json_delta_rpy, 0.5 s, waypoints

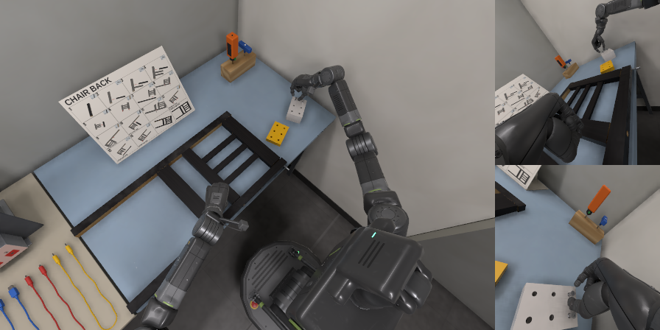R 612 -570 75, 0 0 -100, 100 0 0, 11, tips 15 28 125, 15 66 126, 6 43 74, -10 40 66, -21 39 59. L 490 3 76, 15 -31 -94, -62 71 -33, 0, tips 21 -44 80, 17 -48 125, 6 -44 75, -10 -41 66, -22 -39 60. Base. Camera 276 184 930, 26 -34 -90, -71 -70 7

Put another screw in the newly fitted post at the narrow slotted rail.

{"right": {"position": {"x": -0.4, "y": 0.8, "z": -12.2}, "rotation": {"roll": 0.0, "pitch": -0.1, "yaw": 0.0}, "index": {"index_x": 0.3, "index_y": -0.4, "index_z": -0.3}, "middle": {"middle_x": -0.1, "middle_y": 0.1, "middle_z": 0.2}, "ring": {"ring_x": 0.0, "ring_y": 0.0, "ring_z": -0.7}, "little": {"little_x": 0.2, "little_y": 0.0, "little_z": 0.1}}, "left": {"position": {"x": -0.1, "y": 0.2, "z": 0.0}, "thumb": {"thumb_x": -0.4, "thumb_y": 0.6, "thumb_z": 0.6}, "index": {"index_x": -0.6, "index_y": 0.4, "index_z": -0.1}, "middle": {"middle_x": 0.0, "middle_y": 0.0, "middle_z": -0.1}, "ring": {"ring_x": 0.0, "ring_y": 0.0, "ring_z": -0.1}, "little": {"little_x": -0.6, "little_y": -0.2, "little_z": 0.4}}, "base": {"forward": 0.0, "left": 0.1, "turn_left": 0.0}}
